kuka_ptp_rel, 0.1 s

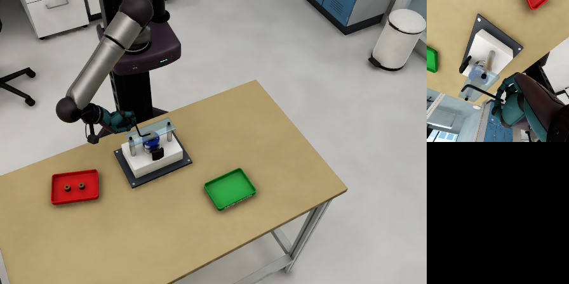R joints 10 48 -43 87 51 105 28, 452 -120 166, -2 99 -10, -14 -10 -98, 0, tips 18 38 106, 20 51 107, 7 45 62, -10 43 56, -22 42 51. Torso joints 672. Base. Camera 1347 -325 1255, -52 29 -80, 43 90 5

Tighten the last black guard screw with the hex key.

PTP_REL {A1 0.22, A2 0.25, A3 0.62, A4 -0.04, A5 -0.28, A6 -0.52, A7 -0.01}
SET_thumb({thumb_x -0.4, thumb_y -3.1, thumb_z 1.2})
SET_index({index_x -0.2, index_y 2.1, index_z 2.1})
